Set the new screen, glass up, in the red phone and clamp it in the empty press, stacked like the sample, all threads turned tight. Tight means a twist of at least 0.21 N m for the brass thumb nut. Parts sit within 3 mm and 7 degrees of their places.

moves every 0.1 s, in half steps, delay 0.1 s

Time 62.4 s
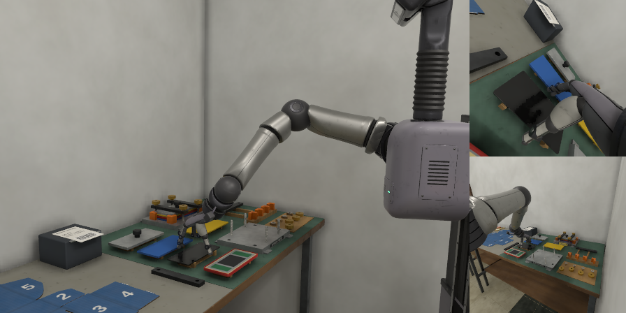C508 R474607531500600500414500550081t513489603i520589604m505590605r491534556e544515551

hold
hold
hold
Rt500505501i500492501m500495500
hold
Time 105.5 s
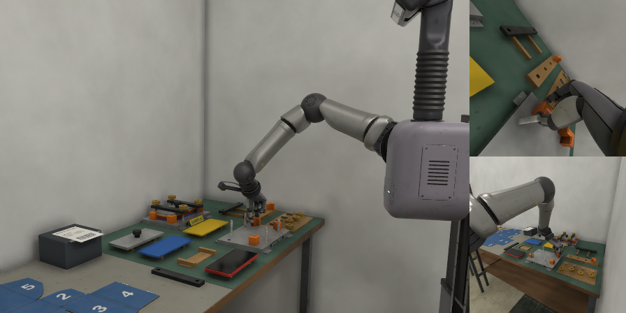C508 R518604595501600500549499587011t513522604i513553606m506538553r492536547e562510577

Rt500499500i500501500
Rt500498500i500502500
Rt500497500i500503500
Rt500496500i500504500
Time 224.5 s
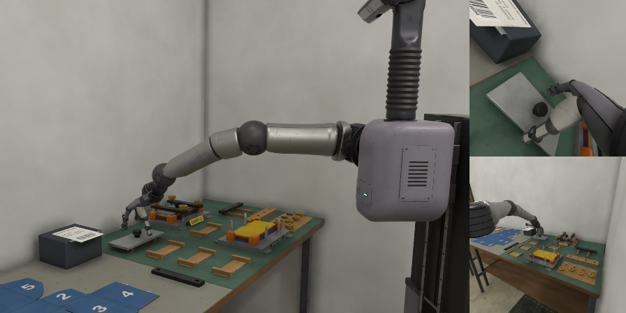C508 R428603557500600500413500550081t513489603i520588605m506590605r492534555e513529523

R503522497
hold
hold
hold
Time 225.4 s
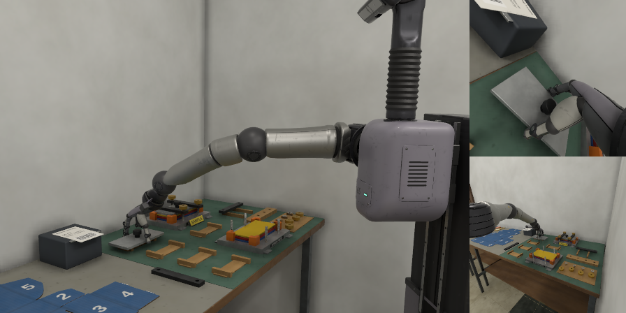C508 R428608557500600500414500550076t513496604i519583606m505585605r492534555e513532523

Rm500495500
hold
R502498499t500501500m500495500
Rt500506501i500501500m500498500
Rt501515502i500497501m500495500r500501498
Rt501523502i500493502m500492500r500500497
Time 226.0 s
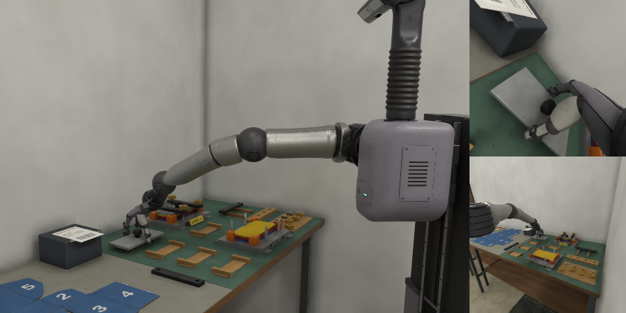C508 R428608557500600500413500550076t512495604i519584606m505581605r492534555e513533523

Ri500492502m500490500
Ri500492502m500488500r500500498
Rt500520501r500500498
Rr500500498
Rr500500498
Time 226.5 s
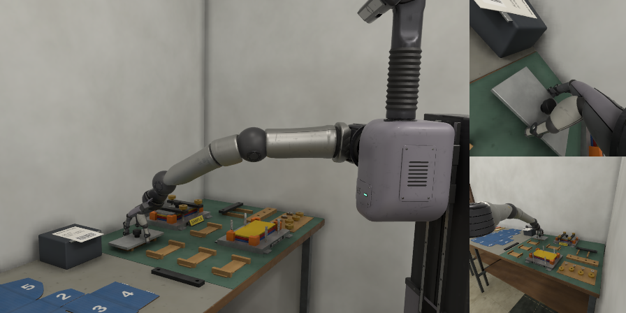C508 R428608557500600500414500550072t513498605i520583606m506582605r492534551e513532523

hold
Rr500500498
R504490498500498500500
R509482500500492500500
R527468508502476499500r500501499
R551460510502454499500
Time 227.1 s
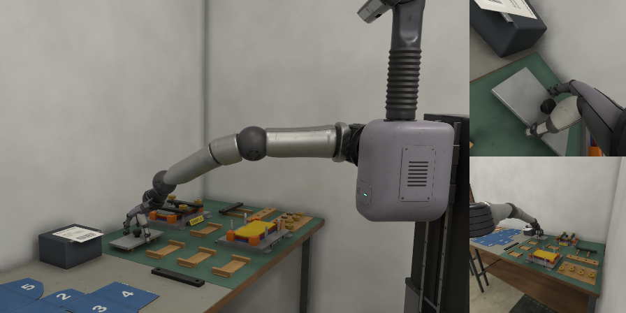C508 R429607557500600500412500548072t513498605i520583606m506582606r492534548e513528524

R576456514499430498500
R594458509499410498500
R603458505498394501500r500501499
R609460504499384503500e603460682
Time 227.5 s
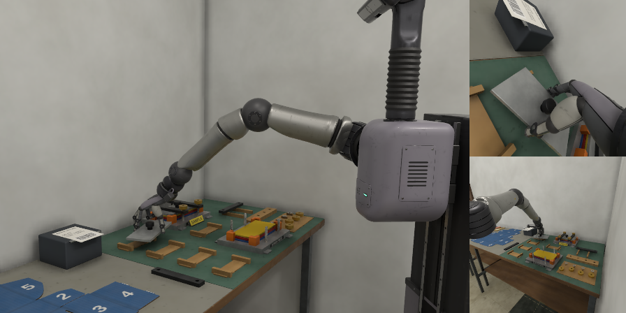C508 R440602560502600501402502518072t513498605i520583606m506581606r492535548e518512540

R613462509499380503500e600490651
R618466514498378501500e590504615
R619470517497378499500e575512585
R623474520499380498500
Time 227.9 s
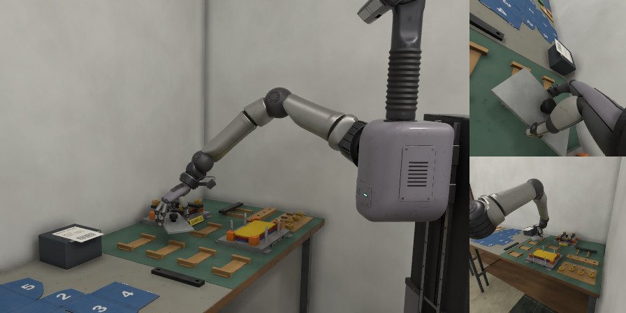C508 R458596561500600501413500451072t513498605i520583606m506581606r492536547e535506567

R624478524499380498500
R624482524501380497500
R624488524501380497500
R624494524500380496500
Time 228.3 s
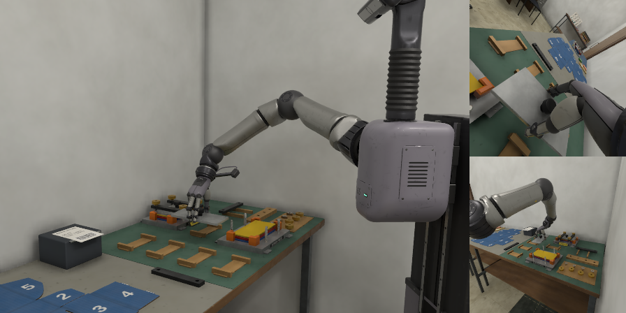C508 R477592564499600500465500406072t513498605i520583606m506581606r492536547e545508577

R624498524500382496500
R624498524502382495500
R622500523502384495500
R620502523502386495500
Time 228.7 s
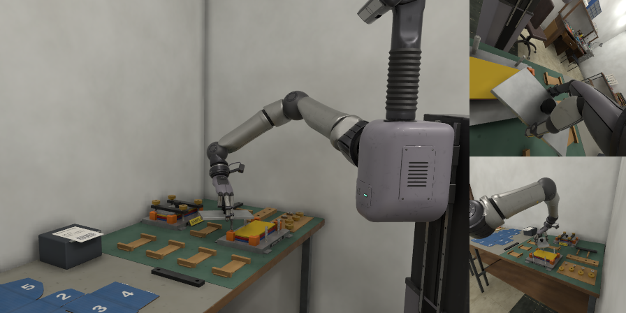C508 R497591568498600500533500406072t513498605i520583606m506581606r492536547e549508579

R601512521500402496500
R580524517501424497500
R553530511503454497500
R528530505503476497500
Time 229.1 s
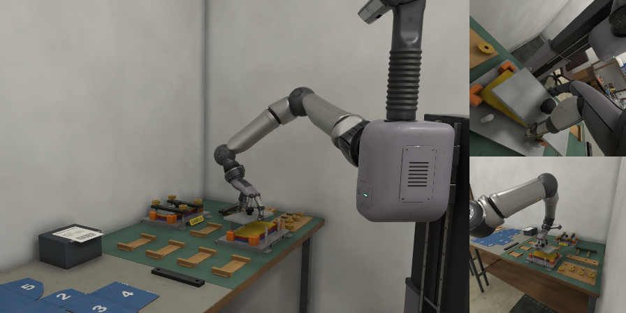C508 R516594571499600499583501444072t513498605i520583606m506581606r492536547e553505580

R514520502
R504510500
hold
hold
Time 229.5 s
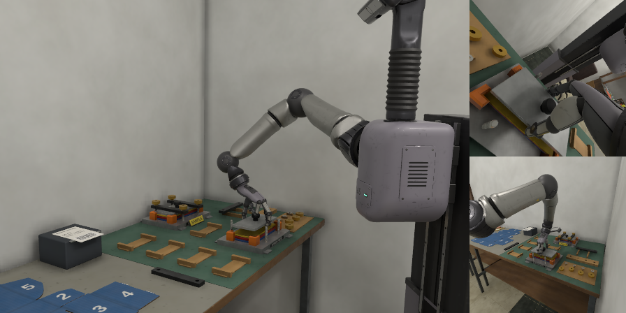C508 R518598572500600500586500450072t513498605i520583606m506581606r492536547e551506580

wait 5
R499496498
R498498496
hold
hold
